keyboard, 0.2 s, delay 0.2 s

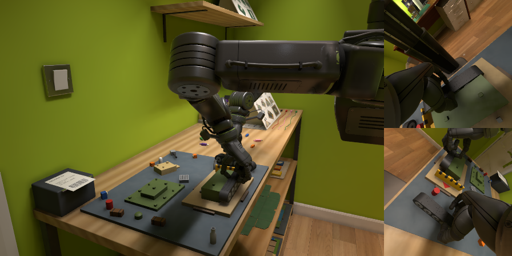R 150 362 912, 13 98 16, -61 21 -77, 22, tips 13 15 90, 13 64 91, 5 36 62, -8 34 56, -18 33 50. L 113 353 699, -19 98 8, -87 -21 45, 12, tips 14 -22 91, 15 -54 92, 5 -38 52, -9 -35 47, -18 -35 43. Base. Camera 411, 0 27 96, 100 2 0

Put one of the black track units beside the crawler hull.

R> w1 x1 L> f3 w1 x12
